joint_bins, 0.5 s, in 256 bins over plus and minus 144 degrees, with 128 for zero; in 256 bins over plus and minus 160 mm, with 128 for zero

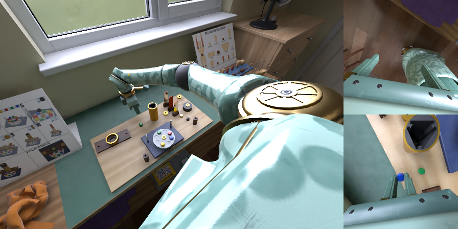R joints 74 36 -78 62 -142 101 112, 575 -338 790, -6 -12 -99, -88 47 0, 19. L joints -19 6 8 122 47 -116 35, 243 297 673, 0 0 -100, 0 -100 0, 110. Torso joints 294. Base. Head -52 49. Camera 131 -62 1326, 40 -52 -76, -79 -61 0

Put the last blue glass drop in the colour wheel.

134 136 126 145 128 138 130 30 128 128 128 128 128 128 128 255 128 128 128 128 128 128
